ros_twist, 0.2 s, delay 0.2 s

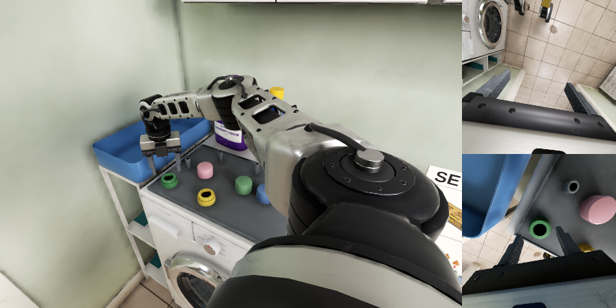R 524 -492 69, 1 0 -100, -74 -67 -1, 66. L 379 140 451, 0 0 -100, 0 100 0, 110. Base. Head -63 34. Camera 80 -79 516, 37 -74 -56, -89 -45 0

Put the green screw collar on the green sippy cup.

right_twist: {linear: {x: -0.005, y: -0.002, z: -0.067}, angular: {x: 0.00, y: 0.00, z: 0.00}}
right_gripper: {position: 0.066}
left_twist: {linear: {x: 0.000, y: 0.000, z: 0.000}, angular: {x: 0.00, y: 0.00, z: 0.00}}
left_gripper: {position: 0.110}
cmd_vel: {linear: {x: 0.000, y: 0.000}, angular: {z: 0.00}}
head: {pan: 0.00, tilt: 0.00}
